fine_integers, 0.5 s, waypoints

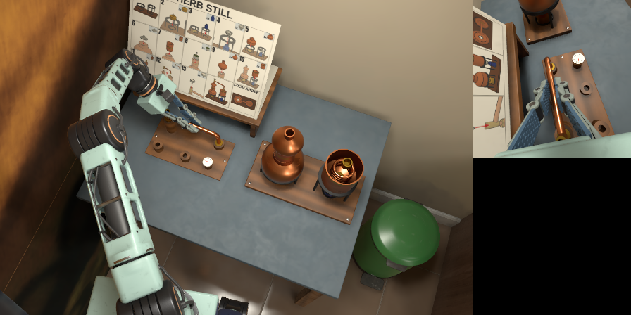R 590 63 100, -14 -62 -77, -98 21 0, 12. Base. Camera -2 -159 1416, 36 6 -93, 16 -99 0
58960,6290,10036,15990,-19834,5709,1235,0,0,0

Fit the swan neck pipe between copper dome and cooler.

59035,6095,12156,16007,-19835,5709,36,-3,1,0
